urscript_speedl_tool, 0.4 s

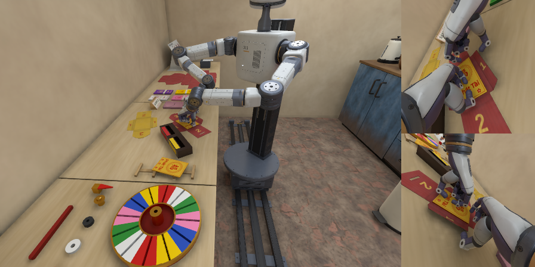R -81 504 996, -24 95 -19, -75 -31 -59, 37, tips 15 12 112, 15 83 114, 6 44 74, -10 40 66, -21 39 60. L -78 526 906, 2 100 -4, 61 -5 -79, 7, tips 18 -31 105, 18 -63 104, 7 -43 72, -10 -40 63, -22 -39 58. Base. Camera 525, -2 54 84, 100 4 0

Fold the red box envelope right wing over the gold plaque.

speedl(in_tool([0.000, 0.022, 0.017, 0.00, 0.00, 0.00]), a=5) # right
rq_move(157) # right
set_thumb([0.000, 0.000, 0.000]) # right
set_index([0.000, 0.000, 0.000]) # right
set_middle([0.000, 0.000, 0.000]) # right
set_ring([0.000, 0.000, 0.000]) # right
set_little([0.000, 0.000, 0.000]) # right
speedl(in_tool([0.000, 0.000, 0.000, 0.00, 0.00, 0.00]), a=5) # left
rq_move(226) # left
set_thumb([0.000, 0.000, 0.000]) # left
set_index([0.000, 0.000, 0.000]) # left
set_middle([0.000, 0.000, 0.000]) # left
set_ring([0.000, 0.000, 0.000]) # left
set_little([0.000, 0.000, 0.000]) # left
set_base([0.000, 0.000, 0.000])
